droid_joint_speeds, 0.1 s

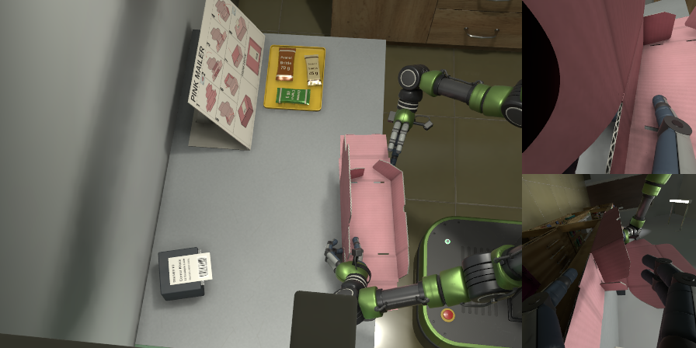R joints 30 -2 73 41 -90 -114, 410 -179 44, 21 97 -9, 6 7 100, 92, tips 0 -55 146, 12 54 147, -12 54 147. L joints 11 16 54 50 -98 -31, 566 111 43, 47 -78 -41, -87 -34 -37, 47, tips 0 73 146, 12 0 138, -12 17 123. Torso joints 697. Base. Camera 595 726 1831, 10 -41 -91, -99 -11 -6

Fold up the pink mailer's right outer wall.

[-0.07, 0.04, 0.19, 0.10, -0.13, 0.12, 0.27, 0.000, 0.000, 0.000, 0.000, 0.000, 0.000, 0.000, 0.000, 0.000, 0.00, 0.00, 0.00, 0.00, 0.00, 0.00, 0.56, 0.000, 0.000, 0.000, 0.000, 0.000, 0.000, 0.000, 0.000, 0.000, 0.000, 0.000, 0.000, 0.00]
